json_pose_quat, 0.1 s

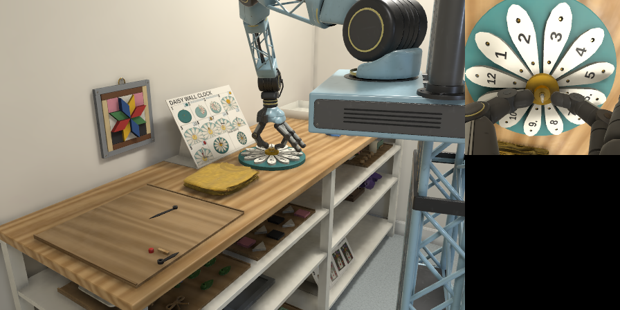R 496 -573 50, -3 1 -100, -100 5 3, 24, tips 0 -25 158, 30 125 157, 0 23 160, -30 124 157. Base. Camera 4 1023 583, 37 -87 -32, -93 -38 -3
{"arm": {"position": [0.496, -0.573, 0.050], "rotation": [0.009, 0.689, -0.725, -0.014], "gripper": 0.024, "thumb": [0.000, -0.025, 0.158], "index": [0.030, 0.125, 0.157], "middle": [0.000, 0.023, 0.160], "ring": [-0.030, 0.124, 0.157]}, "base": [0.000, 0.000, 0.000]}

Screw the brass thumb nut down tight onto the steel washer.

{"arm": {"rotation": [0.012, 0.827, -0.562, -0.011], "gripper": 0.025, "ring": [-0.030, 0.124, 0.158]}}
